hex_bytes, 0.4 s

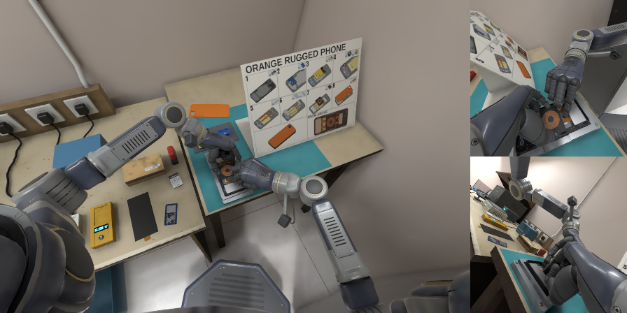R -7 579 300, -61 75 26, -69 -67 29, 0, tips 21 44 80, 17 49 125, 6 43 74, -10 40 66, -22 39 60. L -23 565 334, 16 91 -39, -93 1 -37, 29, tips 16 -16 125, 15 -77 126, 6 -45 63, -10 -43 56, -22 -42 51. Base. Head 6 56. Camera 604, 0 83 56, 100 0 0

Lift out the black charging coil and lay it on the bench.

800800800800800800FFF8007FE80D8008008008008008008008008008008008008147FE7D9800800800DB1800800800800800800800800800800800800800800800800800800800800
